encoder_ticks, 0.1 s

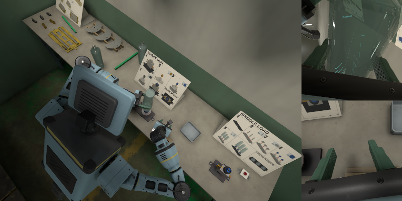R joints 106 66 -71 137 -129 77 64, 510 -246 123, 68 10 -72, 14 -99 -1, 60. L joints 136 29 -115 117 -43 -29 141, 518 -80 215, 42 -91 0, 91 42 -3, 73. Torso joints 335. Base. Camera 134 -333 1190, 37 24 -90, 66 -74 7
3260,2794,1239,3605,576,2922,2776,60,3590,2382,739,3381,1553,1718,3657,73,335,0,0,2048

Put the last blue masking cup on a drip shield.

3260,2795,1239,3606,576,2922,2777,60,3583,2382,739,3381,1550,1718,3653,63,335,0,0,2048
